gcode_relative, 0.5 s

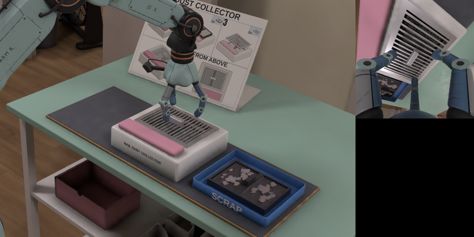R 537 -171 922, 2 -1 -100, 100 -1 2, 83, tips 0 -50 147, 42 25 146, -43 25 147. Base. Camera -545 -1011 1701, 68 53 -51, 65 -76 7

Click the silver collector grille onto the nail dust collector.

G91 G1 X-4.2 Y0.5 Z67.1 A-4.6 B-15.3 C0.7 S89.3
